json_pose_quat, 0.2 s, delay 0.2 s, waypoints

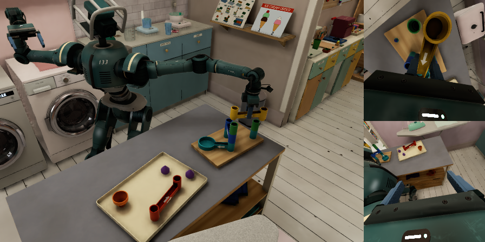R 266 -245 473, 41 73 -55, 89 -46 5, 110. L -5 796 199, 0 0 -100, 93 36 0, 26. Base. Camera 1092 899 889, -76 -32 -57, -39 92 1
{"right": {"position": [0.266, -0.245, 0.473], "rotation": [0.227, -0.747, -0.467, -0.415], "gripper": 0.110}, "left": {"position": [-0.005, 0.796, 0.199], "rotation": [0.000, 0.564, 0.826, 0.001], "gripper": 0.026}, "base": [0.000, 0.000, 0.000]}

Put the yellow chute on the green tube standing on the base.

{"right": {"position": [0.266, -0.246, 0.474]}, "left": {"position": [-0.010, 0.805, 0.186], "rotation": [-0.002, 0.561, 0.828, 0.002], "gripper": 0.000}}
